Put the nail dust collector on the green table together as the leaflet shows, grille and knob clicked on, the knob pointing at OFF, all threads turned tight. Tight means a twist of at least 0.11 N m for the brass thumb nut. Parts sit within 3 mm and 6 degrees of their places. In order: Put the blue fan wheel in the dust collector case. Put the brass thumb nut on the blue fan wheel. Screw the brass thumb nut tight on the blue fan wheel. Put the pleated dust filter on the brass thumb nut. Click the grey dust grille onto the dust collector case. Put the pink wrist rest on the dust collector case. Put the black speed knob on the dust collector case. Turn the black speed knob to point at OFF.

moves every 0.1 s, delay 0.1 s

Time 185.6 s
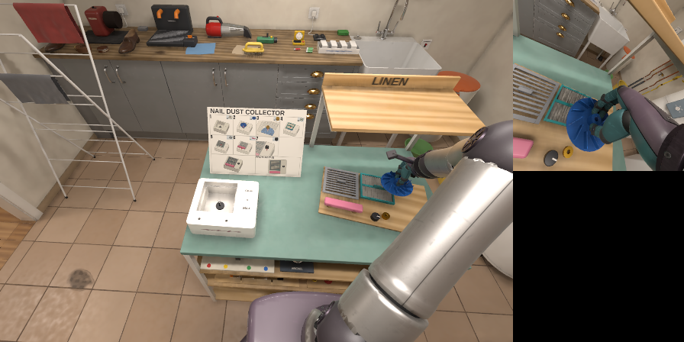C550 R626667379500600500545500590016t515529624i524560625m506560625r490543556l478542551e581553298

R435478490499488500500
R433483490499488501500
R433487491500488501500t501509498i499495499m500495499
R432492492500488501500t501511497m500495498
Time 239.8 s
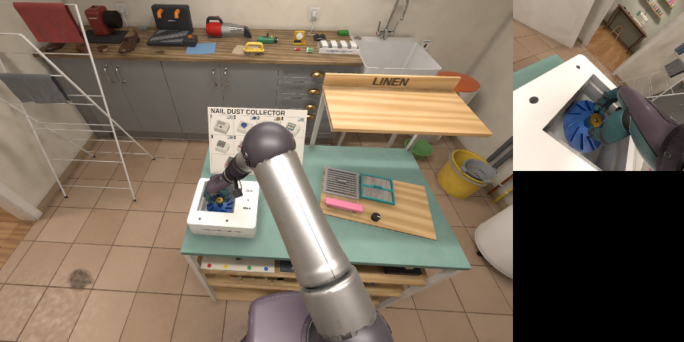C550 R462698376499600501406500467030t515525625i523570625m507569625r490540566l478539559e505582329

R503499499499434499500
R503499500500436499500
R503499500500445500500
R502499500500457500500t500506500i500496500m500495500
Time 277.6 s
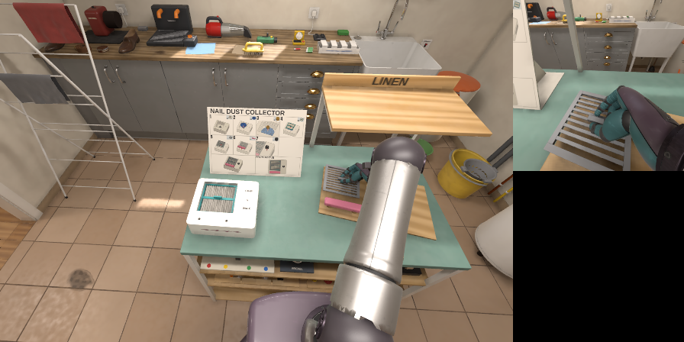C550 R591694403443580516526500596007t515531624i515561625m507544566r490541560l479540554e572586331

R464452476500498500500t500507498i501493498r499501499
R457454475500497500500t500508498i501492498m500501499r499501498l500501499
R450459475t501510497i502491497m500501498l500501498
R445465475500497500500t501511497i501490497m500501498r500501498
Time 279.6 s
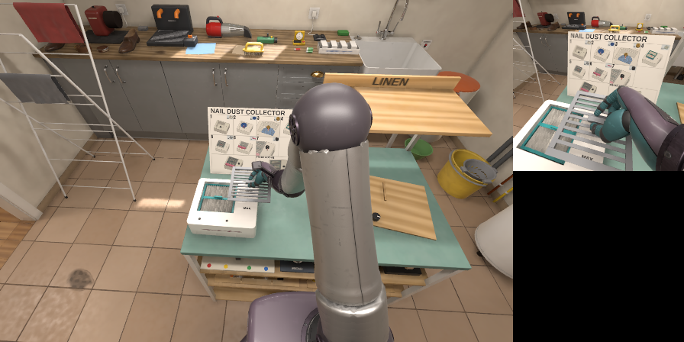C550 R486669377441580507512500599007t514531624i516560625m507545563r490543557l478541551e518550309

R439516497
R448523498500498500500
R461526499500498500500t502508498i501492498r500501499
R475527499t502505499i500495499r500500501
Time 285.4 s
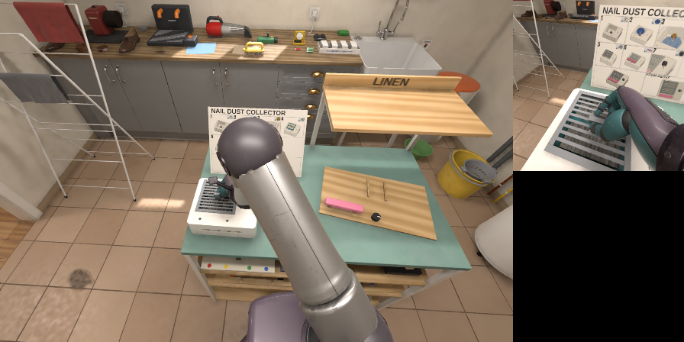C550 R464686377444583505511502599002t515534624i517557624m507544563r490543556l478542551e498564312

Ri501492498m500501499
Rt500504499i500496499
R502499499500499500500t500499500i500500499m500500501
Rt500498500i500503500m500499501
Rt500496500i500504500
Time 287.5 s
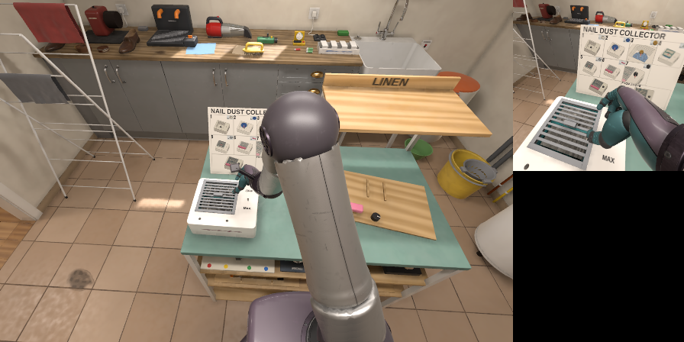C550 R488671376445583506513502599029t515516624i515577626m506544574r490540566l479539559e517550308

R570501496500502499500
R570504496500502499500
R570506496500502499500e533503510
R570507496500502499500e531505511
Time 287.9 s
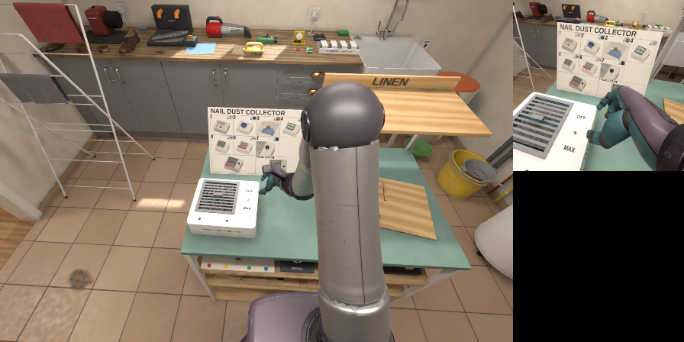C550 R511672376446584508516501599029t515516624i515577626m506544574r490540566l479539559e530549311

R570507496500503499500
R570508496
R570508497500503499500
R570509498
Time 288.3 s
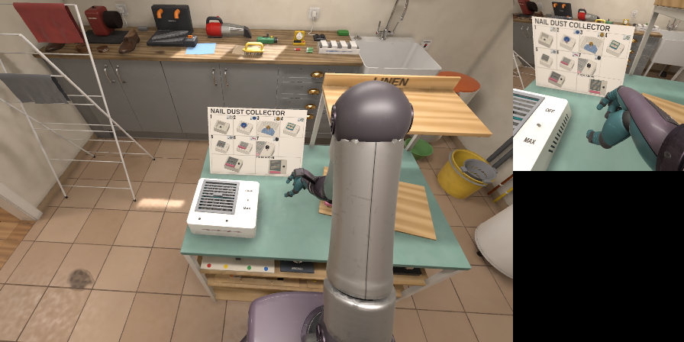C550 R535675375448585509519501598029t515516624i515577626m506544574r490540566l479539559e541552314

R570509498500502499500e532514512
R570510498500502499500
R569512498500503498500
R569514498
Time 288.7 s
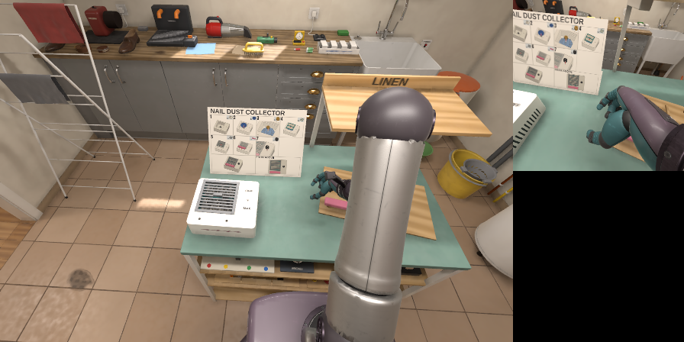C550 R562679375449586511522501598029t515516624i515577626m506544574r490540566l479539559e553557318

R567517498500502499500
R564522499500502499500
R556527499500502499500
R544532500501502499500
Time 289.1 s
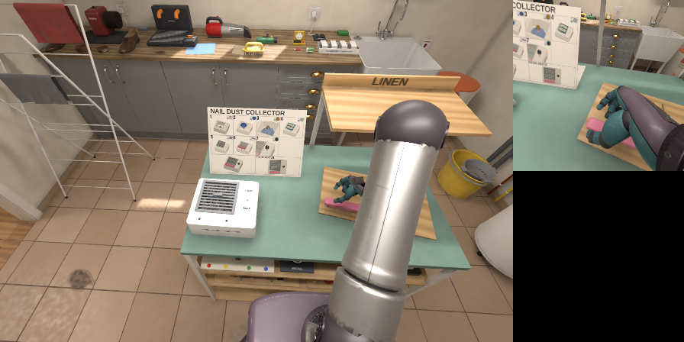C550 R580686375450586511523501597029t515516624i515577626m506544574r490540566l479539559e564566323

R531530499501502499500
R517524499
R508515499500501499500
R502508499
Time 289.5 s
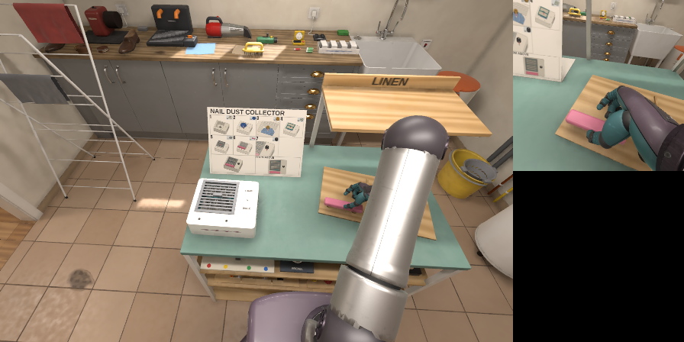C550 R588695375451586512525500597029t515516624i515577626m506544574r490540566l479539559e571575326

hold
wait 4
R499499500
hold
hold
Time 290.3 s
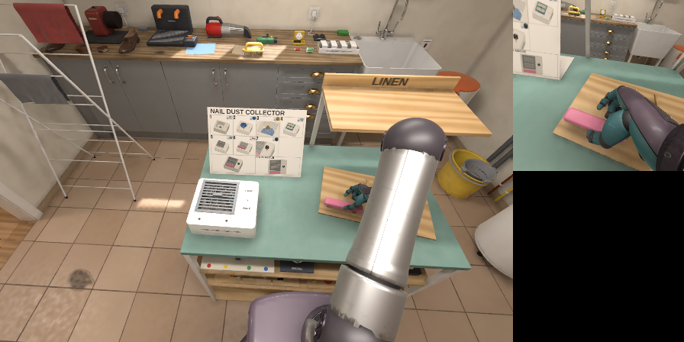C550 R589696375451586512525500597029t515516624i515577626m506544574r490540566l479539559e571575326

R499503499500501500500
R498507499
R498513498500502500500
R499515499t500505500i500495500
R499514499
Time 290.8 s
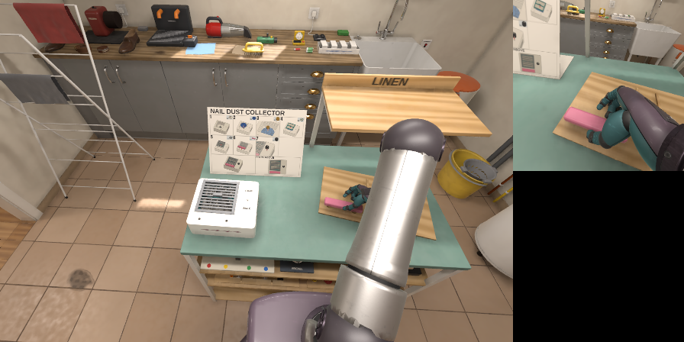C550 R588699375452587513527500596029t515516624i515577626m506544574r490540566l479539559e572578328

R500509499t500505500i500495500
Rt500504500i500494500
R500502498t500504500i500494500
R499500499t500504500i500494500
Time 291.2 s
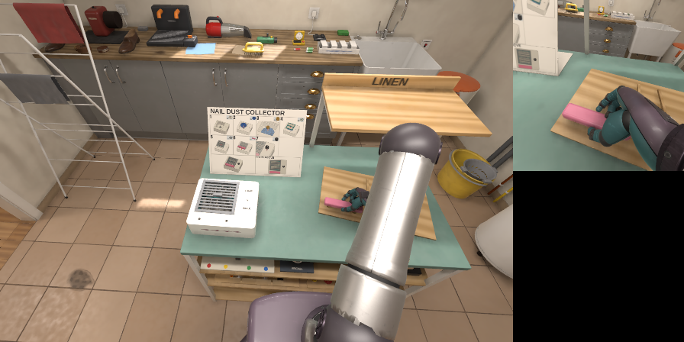C550 R588702375452586513527500596020t515522624i515570626m506544574r490540566l479539559e573580328

Rt500501500i500497499
Rt500505499i500493498m500500499r500500499l500500499
Rt500510498i501490497m500500497r500500497l500500497
Rt501512497i502489497
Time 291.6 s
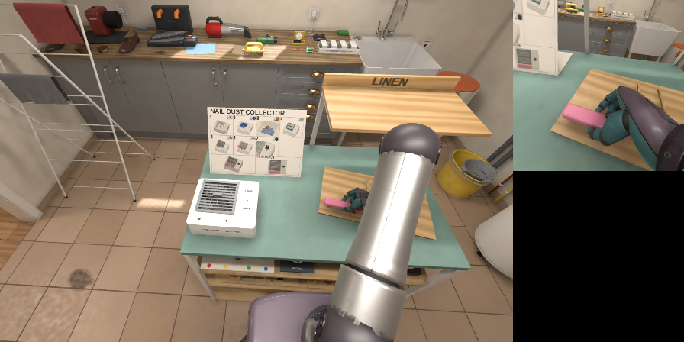C550 R588702375452587513527500596018t515523624i515568625m506544573r490540565l479539558e573580328

Ri502488497m500500497r500500497l501500497
Rm500500497r500500497
Rm500500497r500500497l501501498
R500498499m500500497r500500497l500500498
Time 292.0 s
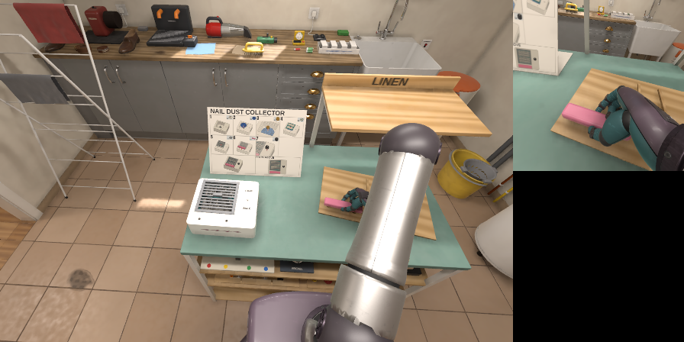C550 R588702375452587513527500596017t515524624i516568625m507544569r490540561l479540555e572580328

R500495499
R499489499m500500497r500501497l500500498
R497482498
R491476497m500500497l500501498e486480494
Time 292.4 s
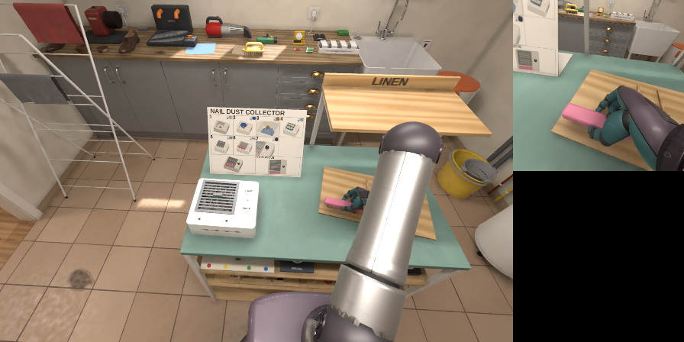C550 R588698374452587513527500596017t515524624i516568625m507544565r491541557l479540552e572577327

R482470495500499500500r499501499
R470467493500498500500
R458465490500498500500m500501499r499501499l500501499
R448466488500497500500
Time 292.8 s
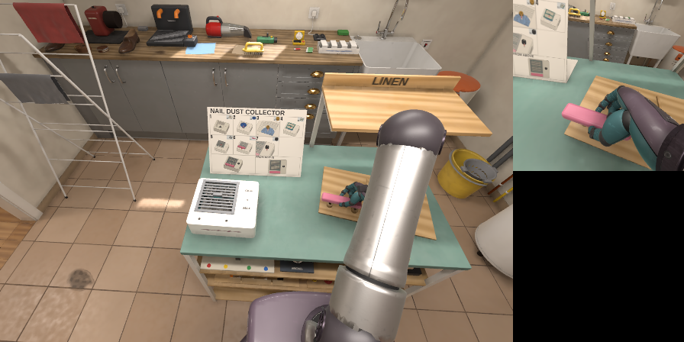C550 R579689373452587513526500597017t515524624i516568625m507544563r490542556l478541551e564567324

R442469487500497500500
R438472487500497500500
R436476487500497500500
R434479487500497500500
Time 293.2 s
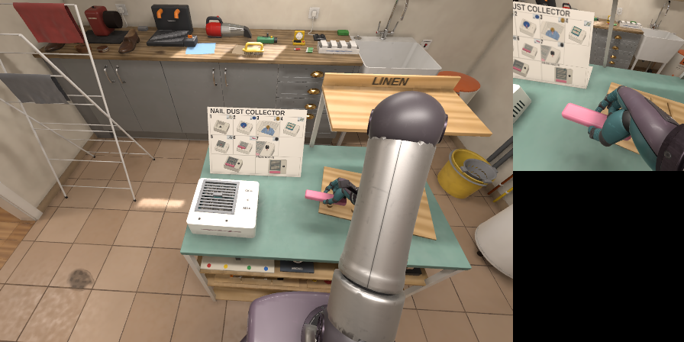C550 R556678368452587511523500597018t515524624i516568625m507545563r490542556l478542551e553555316

R434481486500497501500e464477479
R433483486500497501500e464479479
R433485486500497500500
R433486487500497500500
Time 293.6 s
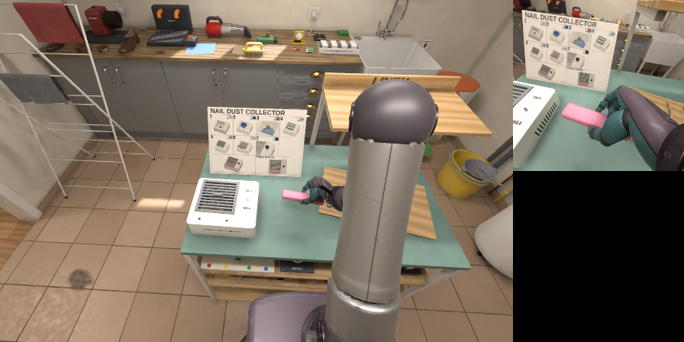C550 R536673365451587510520500598018t515524624i516568625m507545563r490542556l478542551e541547309

R433487487500497500500
R433489487500497501500
R433490486499497501500
R433492486499497500500
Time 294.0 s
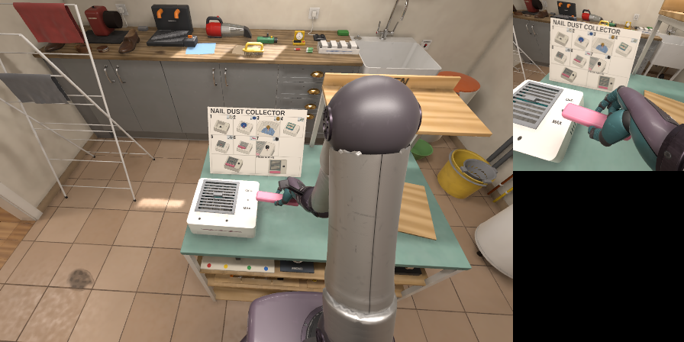C550 R510669360450586508516500599018t515524624i516568625m507545563r490542556l478542551e530543302

R433493486500497500500e462496480
R432496487500497500500
R432498487500497500500
R433503488500497500500
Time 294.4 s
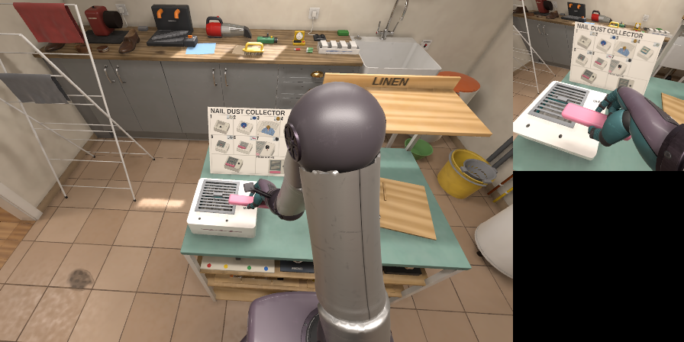C550 R490668357450587506513501599018t515524624i516568625m507545563r490542556l478542551e517542295

R434507487
R440513489500498501500
R448520490500498501500
R461524492500498500500
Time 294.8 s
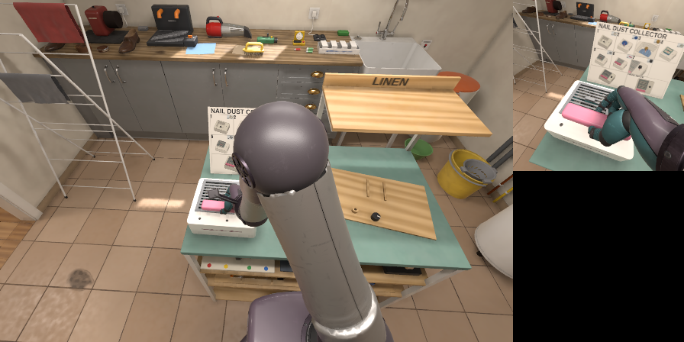C550 R468672353450587504510501599018t515524624i516568625m507545563r490542556l478542551e503546293

R474526494501498500500e466523505
R485522496e474520506
R494516498e483515507
R498509499e491509505
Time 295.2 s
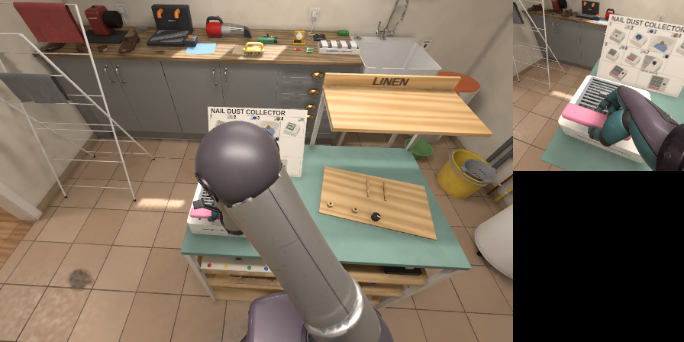C550 R461680352450587504509500600018t515524624i516568625m507545563r490542556l478542551e494553295

Re496505503
R501501499
hold
hold
hold
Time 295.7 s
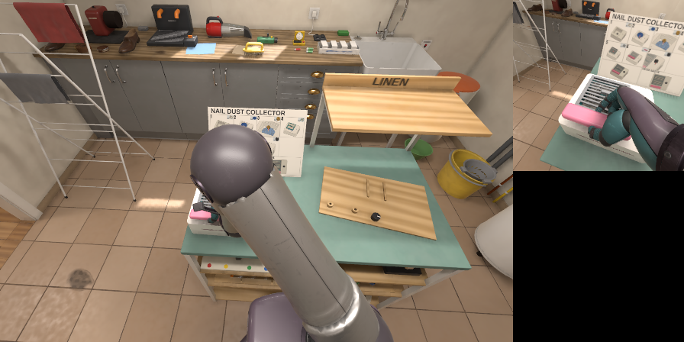C550 R461681352450587504509500600018t515524624i516568625m507545563r490542556l478542551e493554296

hold
R502499499
hold
R502499499
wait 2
R502500499
R502501499
R502503499500500499500
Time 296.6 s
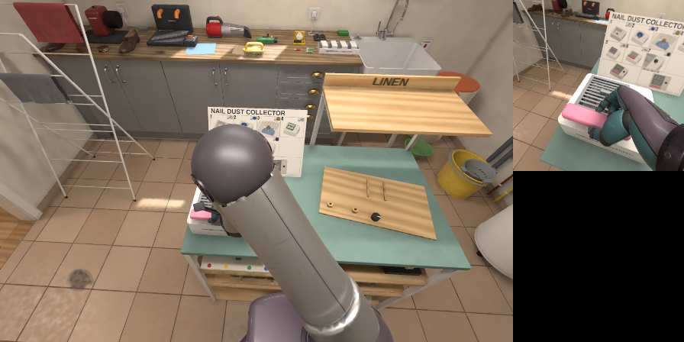C550 R461681352450587504509500600018t515524624i516568625m507545563r490542556l478542551e493555296

R501505499
R501506499
R501506499
R501505499
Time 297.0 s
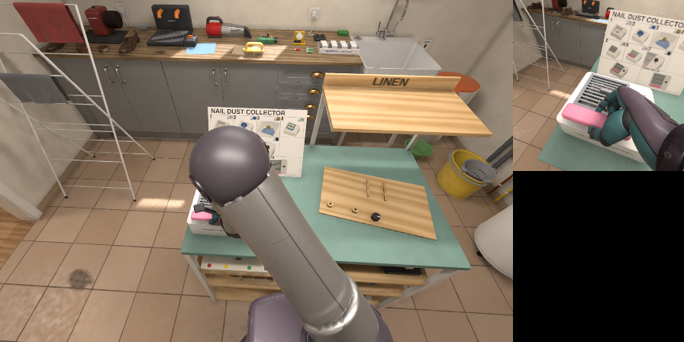C550 R462684352451587504509500600018t515524624i516568625m507545563r490542556l478542551e492556297

R501504499
hold
hold
hold
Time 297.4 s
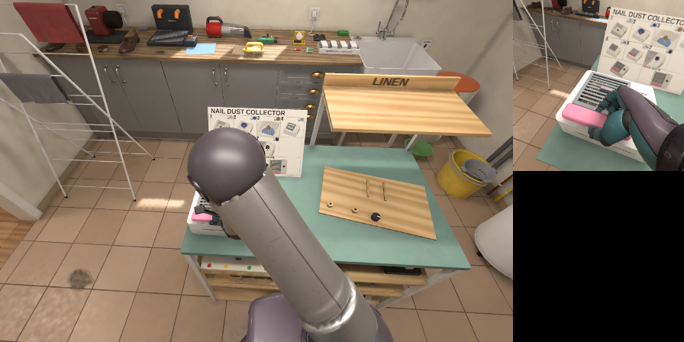C550 R462685352451587504509500600018t515524624i516568625m507545563r490542556l478542551e491557298

R501501499
R501502499
R501503499
R501503499t501509498i501491498r500501500
R501502499t500503500i500497500
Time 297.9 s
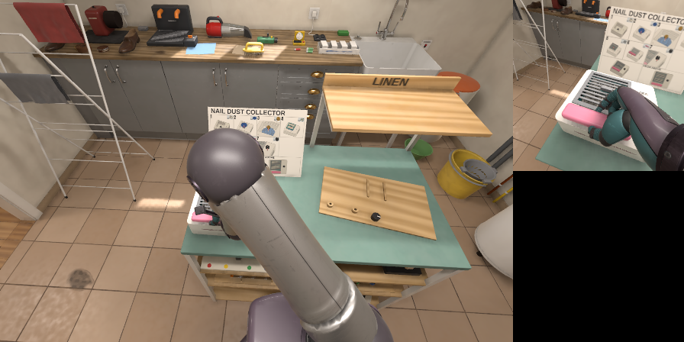C550 R461686352451587504509500600018t515524624i516568625m507545563r490542556l478542551e490558298

Rt500499500i500501500r500499500
R501500499500499500500t500497500i500503500r500499500
Rt500495500i500505500
Rt500494500i500507500m500499505r500499504l500499503
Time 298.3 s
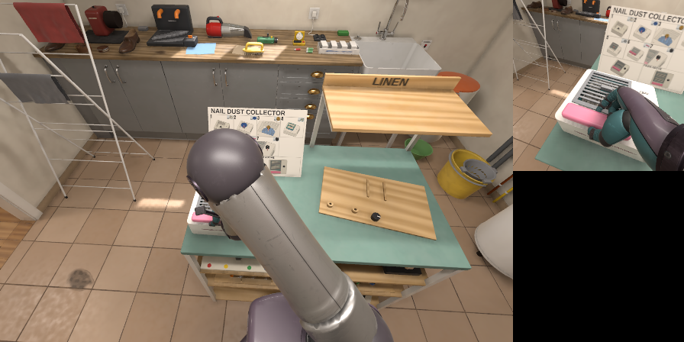C550 R461686352451587504508500600023t515520624i515571625m507545563r490542556l478542551e491558299

Rt500497500i500505500m500498507
Ri500505500m500499507r500499507l501498506
Ri500501500m500500506l501499503
R501496499r500500504
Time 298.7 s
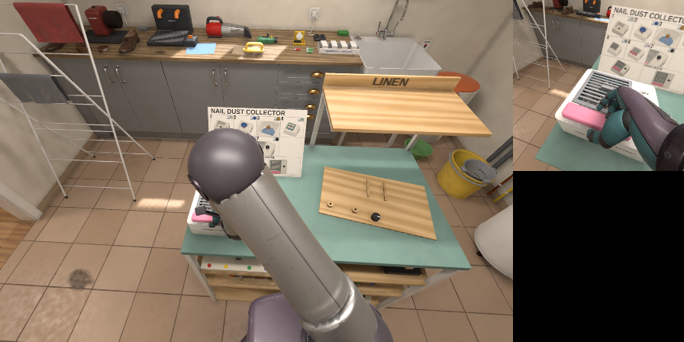C550 R461686352451587504508500600028t515517624i515577625m507543572r490540564l479539556e491558299

R501491499r500500502l500500502
R505481500500502500500m500500501r500500502
R512469501500505501500
R525463503500509501500l500500502
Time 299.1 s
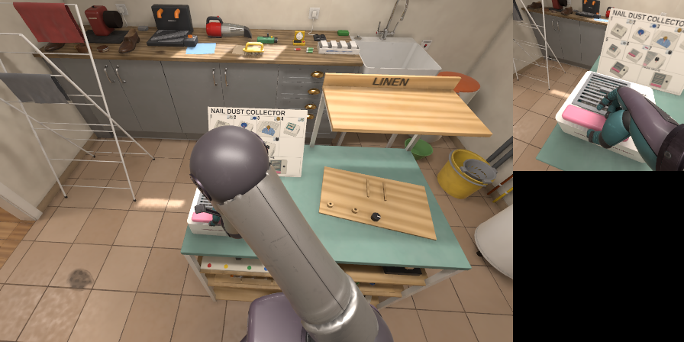C550 R464679352451587505511500599028t515517624i515576625m507543574r490540566l478539558e494554296

R540464504500513501500
R553470506500516501500l501500501e524477481
R562479506500518502500
R566488506501518502500
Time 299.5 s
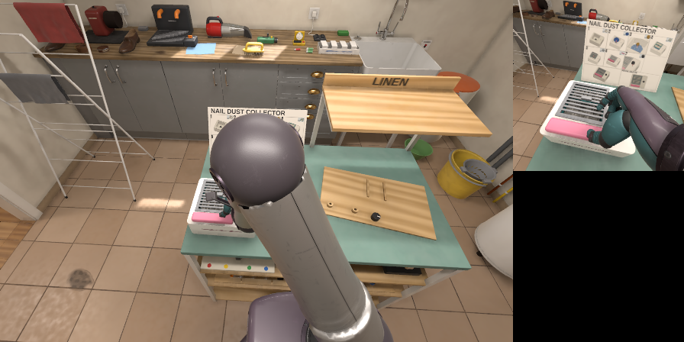C550 R478670354451586513527500596028t515517624i515576625m507543574r490540566l479539560e502545290

R568494506501518502500
R569498505501518501500
R569501504501518501500
R569503504501518501500e513503517
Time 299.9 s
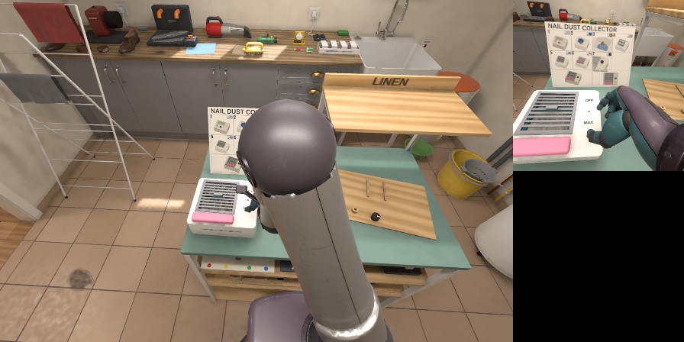C550 R504669357454585526549500587028t515517624i515576625m507543574r490540566l479539559e509543293

R569505504501518502500e513505520
R569506503501519502500e514507522
R569507502501519501500
R569507502501518501500
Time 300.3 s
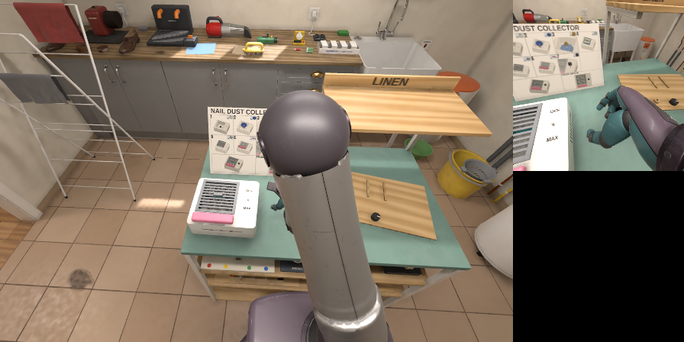C550 R528672359459584536567500574028t515517624i515576625m507543574r490540566l479539559e514545300

R568508502501518501500
R568508502501518501500
R568508502502518501500
R568509502502518501500e523516527
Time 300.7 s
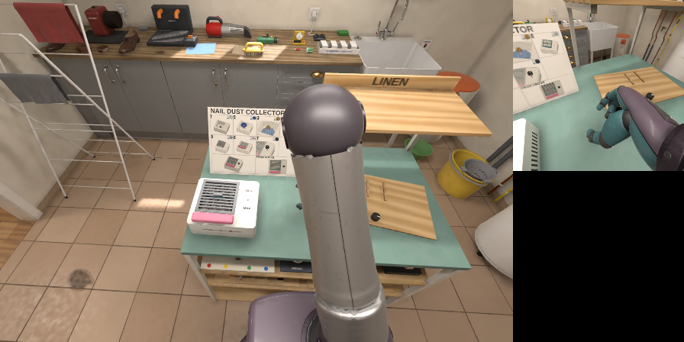C550 R548674360465583544579501561028t515517624i515576625m507543574r490540566l479539559e523549309

R568510502502518501500
R568511501502518500500
R568511501502518500500
R567512500501518500500
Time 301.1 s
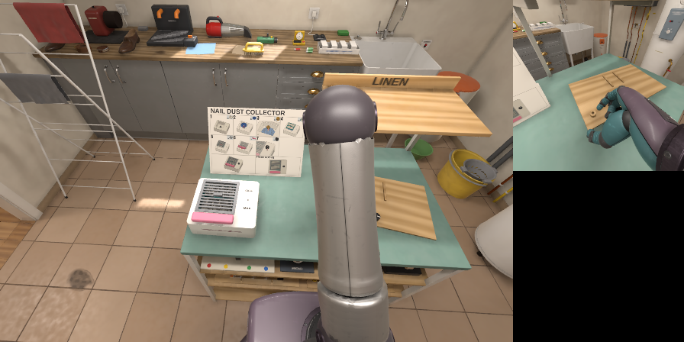C550 R572678362475581552590500543028t515517624i515576625m507543574r490540566l479539559e532555318

R567513501501518500500e527521521
R566515501501518500500e526524521
R566517501502518500500e526527522
R563521500502518500500
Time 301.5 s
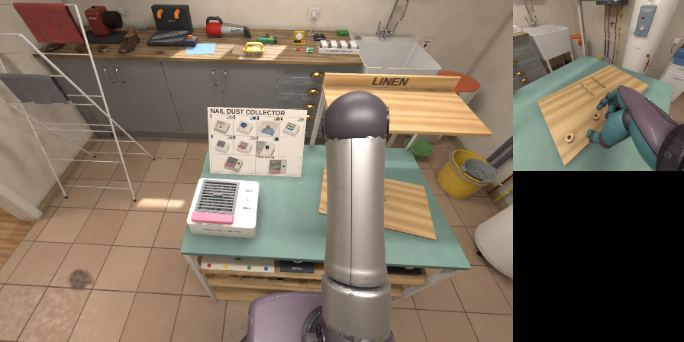C550 R595683363486581558597500523028t515517624i515576625m507543574r490540566l479539559e542563325

R560526499502518500500
R552530499502517500500
R542533499502515500500
R529531499501512500500
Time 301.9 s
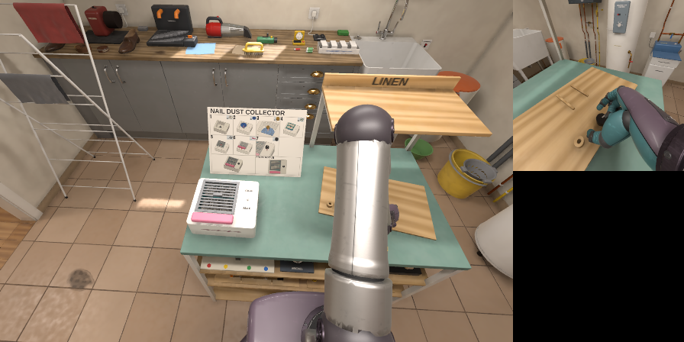C550 R614693363498579561600500503028t515517624i515576625m507543574r490540566l479539559e550574332

R516525498
R507516498500504500500e498519510
Re496511506
hold
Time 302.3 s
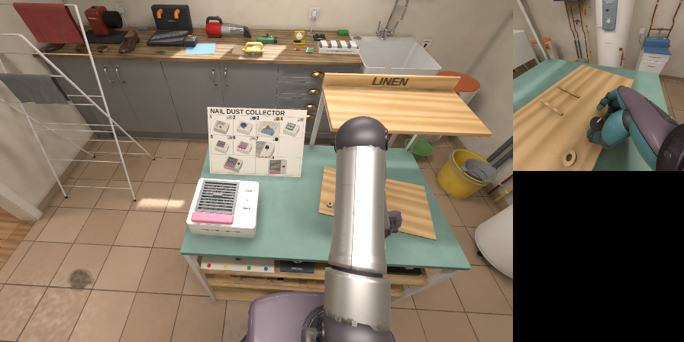C550 R618700363502579561600501497028t515517624i515576625m507543574r490540566l479539559e551582336

hold
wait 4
R499499500
hold
hold
